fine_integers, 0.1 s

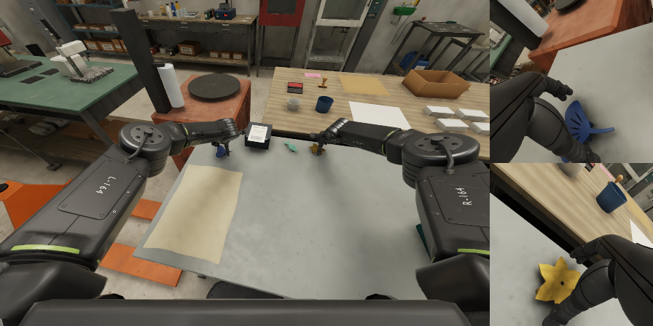R 692 -352 26, 0 0 -100, 96 -28 -1, 81, tips 13 -9 104, 20 88 105, 5 88 105, -9 34 55, -18 33 50. L 683 104 27, 0 0 -100, -82 -57 0, 81, tips 13 9 104, 20 -87 105, 5 -88 106, -9 -34 55, -18 -33 50. Base. Head 0 50. Camera 133 -1 576, 64 0 -77, 0 -100 0
69175,-35245,2585,-25126,-18778,37,8060,1268,-877,10354,2026,8756,10487,522,8766,10527,-854,3392,5529,-1789,3315,5020,68301,10446,2716,-27812,14556,37,8060,1268,858,10356,1989,-8746,10490,543,-8773,10576,-867,-3413,5507,-1820,-3274,4974,0,0,0,9,8711

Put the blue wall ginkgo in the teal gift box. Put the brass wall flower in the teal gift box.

69274,-35262,1740,-25221,-18637,23,8060,1256,-894,10438,2030,8747,10518,524,8748,10529,-864,3325,5579,-1760,3316,5011,68378,10441,1916,-27802,14562,26,8060,1265,863,10353,1984,-8769,10501,538,-8790,10574,-870,-3418,5524,-1765,-3282,4983,-20,-16,-1,34,8720
